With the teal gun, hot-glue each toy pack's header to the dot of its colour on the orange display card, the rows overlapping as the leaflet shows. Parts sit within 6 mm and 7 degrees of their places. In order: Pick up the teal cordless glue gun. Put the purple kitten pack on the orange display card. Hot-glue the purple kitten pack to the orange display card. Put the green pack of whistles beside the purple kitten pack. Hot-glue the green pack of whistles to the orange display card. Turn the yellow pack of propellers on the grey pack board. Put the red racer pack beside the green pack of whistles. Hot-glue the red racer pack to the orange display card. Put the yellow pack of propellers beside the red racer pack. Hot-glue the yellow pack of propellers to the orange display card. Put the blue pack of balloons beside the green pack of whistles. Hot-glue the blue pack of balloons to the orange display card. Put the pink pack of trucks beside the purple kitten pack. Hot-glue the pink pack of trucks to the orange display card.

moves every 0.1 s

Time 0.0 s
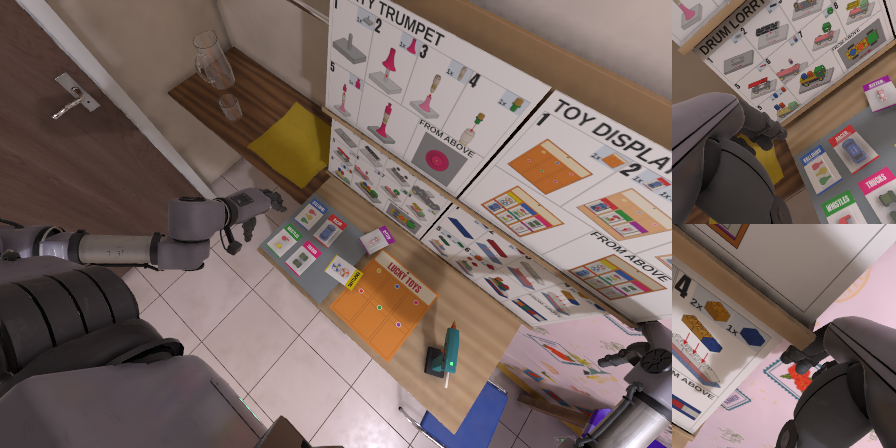C569 R652671248500600500566500575096t515488623i526605624m505606625r484606622l460602603e573642184 L456673318500600500434500425096t515512623i526395624m505394625r484394622l460398603e363602278

hold
hold
Lr501511501l500502501
Lr504542494l505524507
Lr505563467l511553495
Lr503550447l512560467
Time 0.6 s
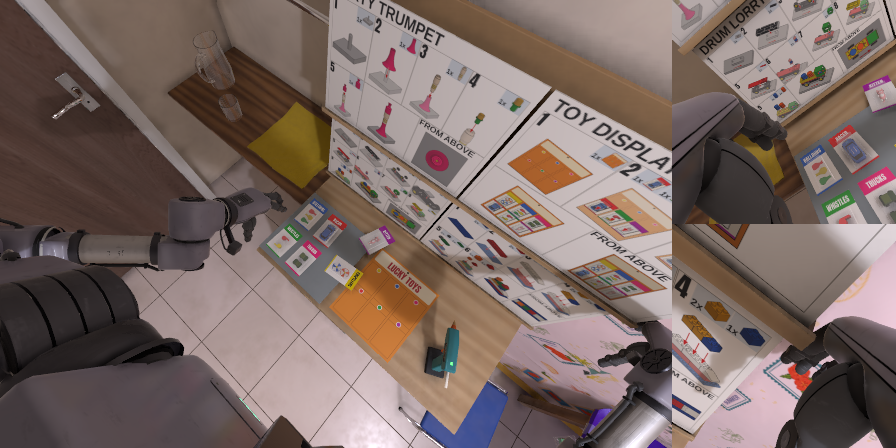C569 R652671248500600500566500575096t515488623i526605624m505606625r484606622l460602603e573642184 L456673318500600500434500425096t515512623i526395624m505394625r489451602l469441605e363602278

Lr501521458l507537454
Lr500503480l501509467
Lr500501494l499498485
Lr500500495l500499494
R496500495501500502500t500503501i500497501m500496500r500496500l501497501 L502500501500502500500t500496501i500503501m500504500e502514490
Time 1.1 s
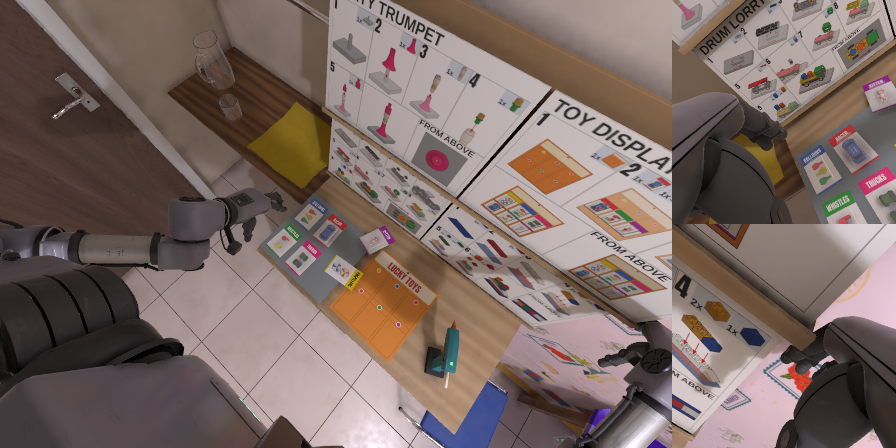C569 R652671248500600500566500575096t515488623i526605624m505606625r484606622l460602603e573642184 L456673318500600500434500425096t515512623i526395624m505394625r489461567l473462561e363602278

R490500487502499505500t500507501i499493501m500493500r501493500l501495503 L508500501501505500500t500493501i499507501m500507500r500499498e507533473
R483500477503499509500t500510501i499490501m500490500r501490500l501493503 L516500500501510500500t500491501i499510501m500510500l500500499e515549465
R477500471505498512500t500506500i500495500m500495500r500495500l501494503 L522500500502514500500t500490500i499510500m500510500
R474500472506498515500t500504500i500497500m500495500r500495500 L526499502502517500500t500490500i499509500m500511500
R475500475507497517500t500504501m500498500 L528499502502518500500t500489500i499510500m500511500
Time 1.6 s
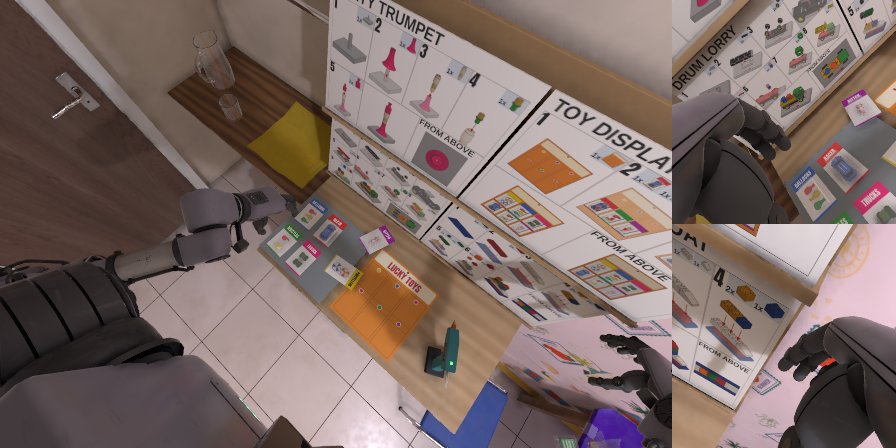C569 R642671238484599506564505577083t515498624i525596626m505597625r485596622l462594607e574639165 L464673319500600502421502438075t515499624i525408626m505408625r489460566l473462560e372624265

R479500484508497519500t500512501i500494500m500496500r500498500 L529498503503519500500t500493500i499510500m500511500
R484500492508498519500t499500500i500501500m500499500 L529499503503520499500t500494500i500503500m500505500
R486500498508498519500t500504500i500499500m500498500 L530499503503520499500t500495500i500503500m500504500
R487500501507497519500t500495499i500501500m500501500 L529499503503520500500t500495500
R489500502507497518500 L529499502502519500500t500487499i500507499m500506499r500500498l500500498
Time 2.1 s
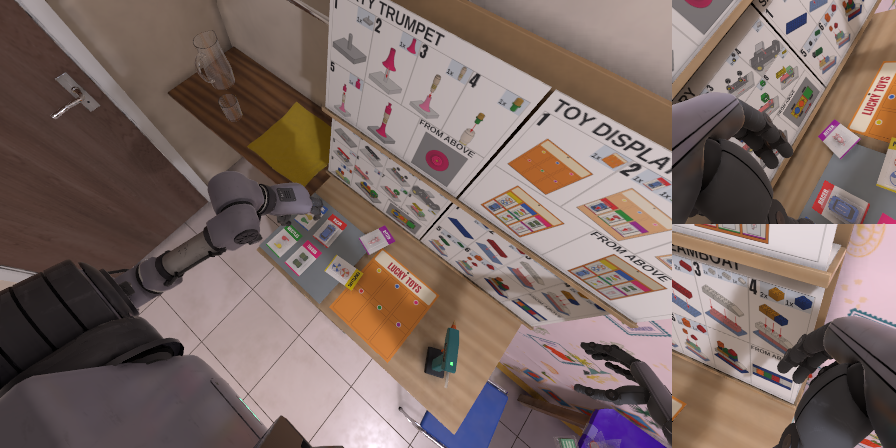C569 R632671234453587517557515581075t515504625i525593626m505593625r485594622l462593608e579632154 L479673320503600507405504469055t515488624i524417626m505418625r489460566l473462559e392643263

R489500503508498518500m500501500 L529499503502519500500t500499500i500501500m500501500r500499500l500501500
R489501503508498518500t500498500 L529498503502519500500m500499500r500500501l500500501
R489501503507498518500 L529499503502519500500i500498500r500500501l500500501
R488501504507497518500 L529499503502520499500
R488501504507497518500 L529499503503520499500t500501500
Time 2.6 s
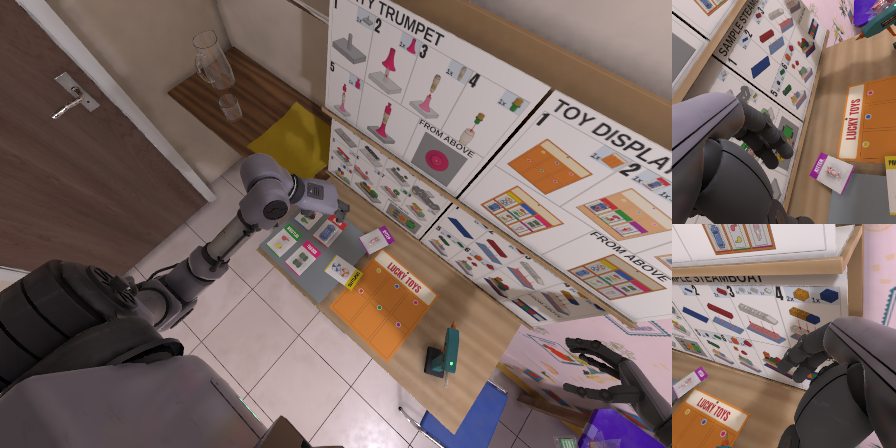C569 R625670236428565524547521586079t515499624i525593626m505594625r485594622l462593608e582631157 L494672322506599509400506504053t515487624i524419625m505419625r489460566l473462560e415653267

R488501503507498518500 L528499503503519500500
R488501503507498518500 L529499502502519500500
R488502503508497518500 L529499503502519500500
R488502504508497518500 L529499503502519500500
R488501504507498517500 L529499503502519500500
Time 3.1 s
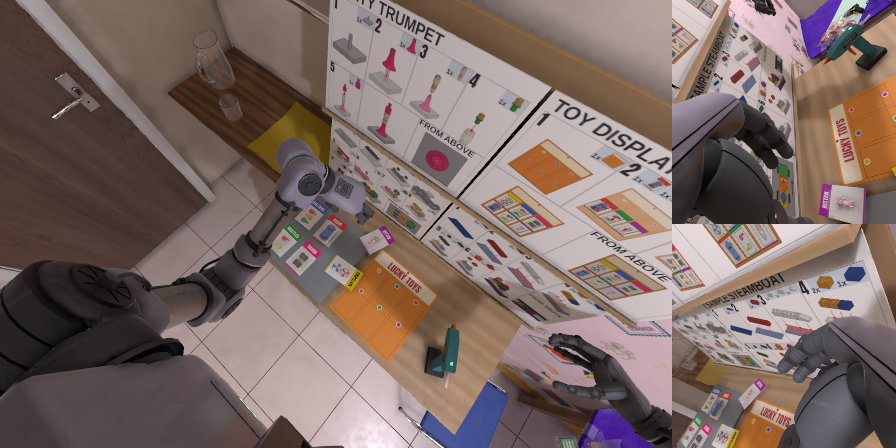C569 R617669238409532527535522591079t515499624i525593626m505594625r485594622l462593608e583632165 L511672323510599511409505541053t515487624i524419625m505419625r489460566l473462560e439656271

R487502504506498517500 L529499503503519499500
R488502503506498515500 L529499503503519499500
R490502503505498513500 L529499502502519500500
R494501502503498509500 L529498503502519500500
L529499503503519500500
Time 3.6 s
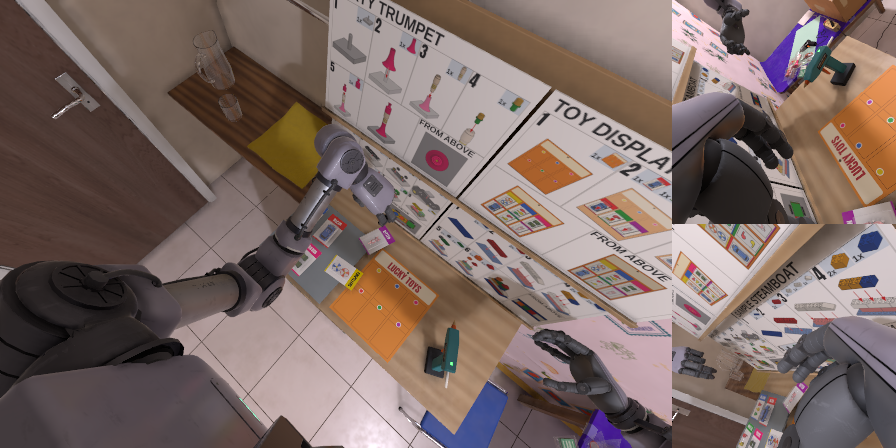C569 R612669240404508526527521594079t515499624i525593626m505594625r485594622l462593608e583633172 L526671325515598511428503570053t515487624i524419625m505419625r489460566l473462560e460652276

L528499503503518500500
L528499502502518500500
L525498502502517500500
R500500500 L520498502502514500500
L514499501502509500500
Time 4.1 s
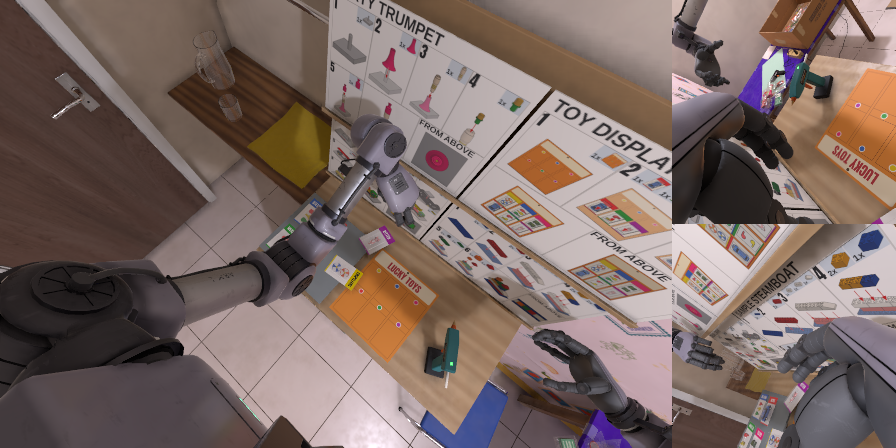C569 R612669240404509526527521594079t515499624i525593626m505594625r485594622l462593608e584633172 L538671326518598510450500587053t515487624i524419625m505419625r489460566l473462560e477644281

L506500501501504500500
hold
hold
hold
B495502500
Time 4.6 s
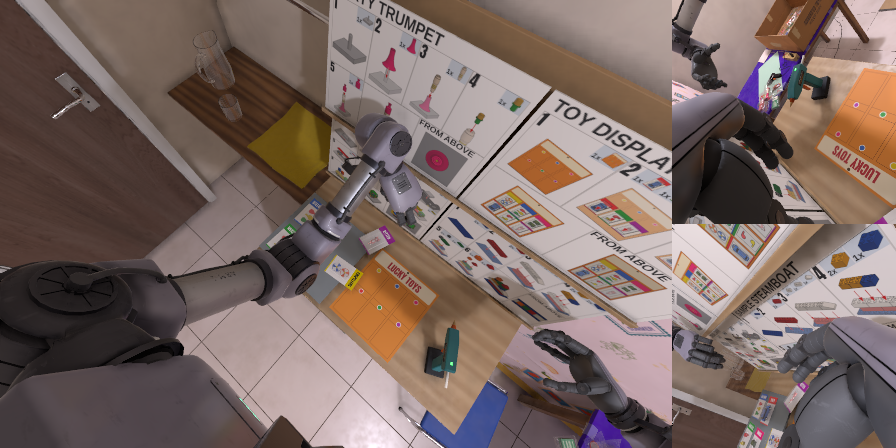C569 R612669240404509526527521594079t515499624i525593626m505594625r485594622l462593608e584633172 L539671326518598510453500588053t515487624i524419625m505419625r489460566l473462560e479642282

L500500500 B483506500
B468512500
B458515501
B460515501
B472510500
